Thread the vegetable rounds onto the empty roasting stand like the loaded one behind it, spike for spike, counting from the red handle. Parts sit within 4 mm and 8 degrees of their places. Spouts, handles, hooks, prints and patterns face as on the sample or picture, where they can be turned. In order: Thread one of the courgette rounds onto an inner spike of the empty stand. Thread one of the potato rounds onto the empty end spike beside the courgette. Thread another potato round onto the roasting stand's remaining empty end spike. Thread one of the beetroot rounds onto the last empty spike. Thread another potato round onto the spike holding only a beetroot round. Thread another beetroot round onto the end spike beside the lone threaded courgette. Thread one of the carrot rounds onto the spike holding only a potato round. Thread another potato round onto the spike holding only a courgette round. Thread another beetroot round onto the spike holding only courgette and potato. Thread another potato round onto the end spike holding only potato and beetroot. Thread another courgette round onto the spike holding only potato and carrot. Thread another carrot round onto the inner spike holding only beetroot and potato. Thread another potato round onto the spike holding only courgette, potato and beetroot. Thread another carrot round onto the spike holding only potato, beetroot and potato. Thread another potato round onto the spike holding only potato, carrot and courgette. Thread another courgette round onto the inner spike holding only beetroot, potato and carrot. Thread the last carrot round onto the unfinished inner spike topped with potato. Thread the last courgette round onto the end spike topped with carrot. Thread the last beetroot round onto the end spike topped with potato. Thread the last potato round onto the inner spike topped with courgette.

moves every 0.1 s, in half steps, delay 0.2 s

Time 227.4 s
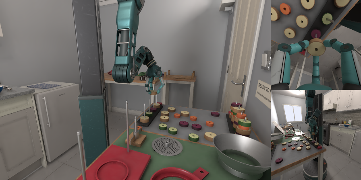C514 R531556467500600500406500533043t500472652i526515652m473515651e491520416

R503510500
R503520497
R502524499
R500524500
R500526500
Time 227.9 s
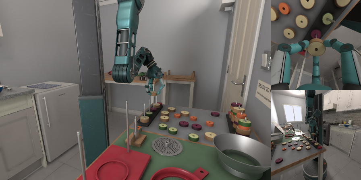C514 R532558467500600500406500533043t500472652i526515652m473515651e490520415

R500532500
R500546500t500521491i472485486m527486487
R500558500i472485486m527486487
R500566500i472485486m527486487
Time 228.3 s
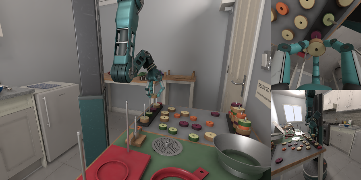C514 R532562467500600500406500533043t500472652i526515651m474515651e490519414

R500570500i472485486m527486487
R500568500i472485486m527486487
R500564500i472485486m527486487
R500552500i472485486m527486487
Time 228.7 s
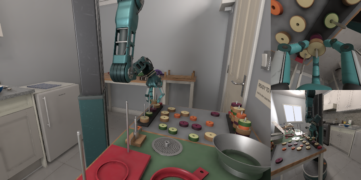C514 R532574467500600500406500533043t500472652i526515651m474515651e489519412

R500538500i472485486m527486487
R500524500i472485486m527486487
R500522500
hold
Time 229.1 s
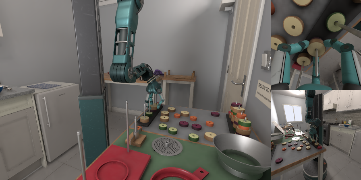C514 R532580467500600500406500533042t500472652i526515651m474515651e489519412

hold
R498512501t500511496i485492495m514492495
R498504501t500499500i499500500m501500500
R500502500i501500500m499500500
Rt500499500i501500500m499501500
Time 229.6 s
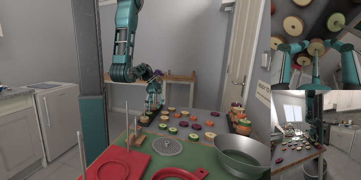C514 R532580467500600500406500533044t500471652i527516651m473516651e489519412

Rt500499500i501500500m499501500
R498498501t500498500i501501500m498501500
R500480500t500492500i505503500m495503500
R504460499t500491500i505503501m494503501
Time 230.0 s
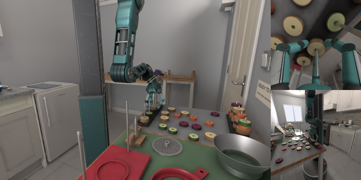C514 R532580467500600500406500533048t500469652i529517651m471517651e489519412

R519440497499504498500m497502501
R536428496499508498500t500498501i501501501
R564434492500514500500
R587452488500518500500
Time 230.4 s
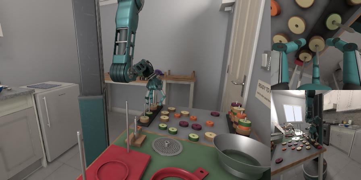C514 R534571467500600500406500535061t500461652i533519652m466519652e488520415

R605476487500520500500
R610492485499520498500
R612500483499520498500
R612504483499522498500
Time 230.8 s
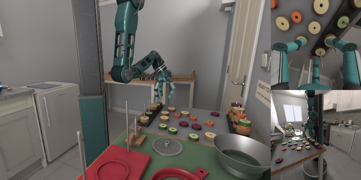C514 R552562464500600501411499546060t500461653i533519653m467519652e492523430

R610506485499522498500
R609506486499522498500
R610504487499522498500
R612504486500522500500
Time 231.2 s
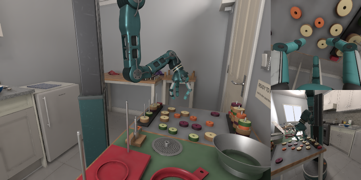C514 R575563461500600500419500559060t500461653i533519653m467519652e507523442

R610506485500522500500
R609506483499522498500
R608508484499520498500
R606510486500520497500
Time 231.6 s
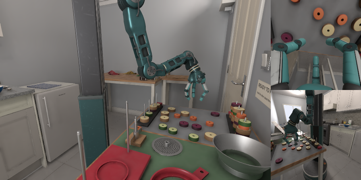C514 R598564458499600500430499571060t500461653i533519653m467519652e528518448

R595512488500518497500
R579514491499516498500
R552518493499510498500
R524522498499506498500
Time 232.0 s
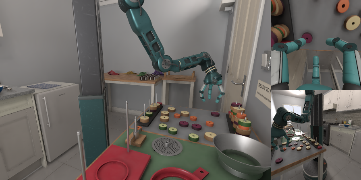C514 R618566455499600500440499580060t500461653i533519653m467519652e547508451

R504516499
R500506500
hold
hold
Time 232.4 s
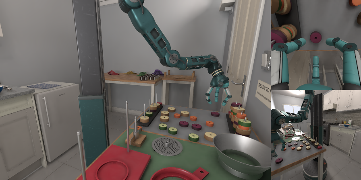C514 R624569454500600500443500582060t500461653i533519653m467519652e550506452

R500502500
R500508500
R500524500502500499500
R500540500
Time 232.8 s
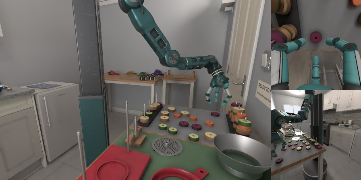C514 R624570454500600499443500582060t500461653i533519653m467519652e550506451

R498548501
R500548500
R500548500
R500546500
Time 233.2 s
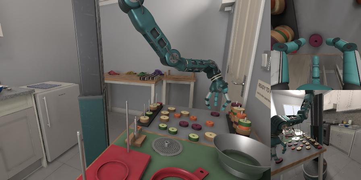C514 R624581454500600500443500582060t500461653i533519653m467519652e552504452

R500534500
R500520500
R500508500500500500500
hold
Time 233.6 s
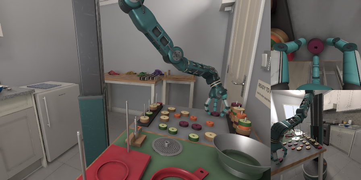C514 R624587454500600500443500582060t500461653i533519653m467519652e555501453

hold
hold
Rt500506500i496497500m504498500
hold
Rt500506500i496497500m504498500
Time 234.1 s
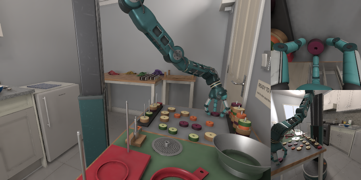C514 R624587454500600500443500582059t500462653i533519653m467519652e556501453

Rt500506500i496497500m504498500
Rt500506500i496497500m504498500
Rt500506500i496497500m504498500
Rt500506500i495497500m504498500
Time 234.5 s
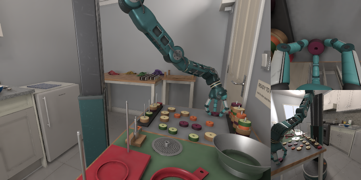C514 R624587454500600500443500582046t500471653i527516653m472516652e556501453

Rt500502499i498499499m501500500
Rt500510496i488493495m511494496
Rt500518492i478487489m522488490
Rt500524488i471483484m529484484
hold
